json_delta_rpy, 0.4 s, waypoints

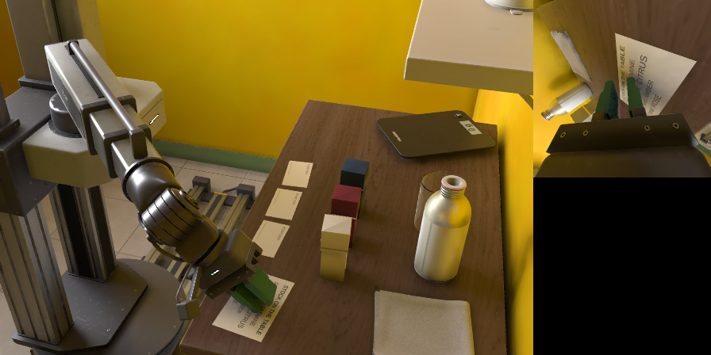R 573 -375 23, 70 7 -71, -71 -7 -70, 18. Base. Camera 770 -981 680, -24 79 -57, 96 30 0

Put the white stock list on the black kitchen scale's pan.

{"arm": {"position": {"x": -50.7, "y": -5.3, "z": 0.0}, "rotation": {"roll": -0.1, "pitch": 0.4, "yaw": 0.3}, "grip": 0.21}, "base": {"forward": 0.0, "left": 0.4, "turn_left": 0.0}}
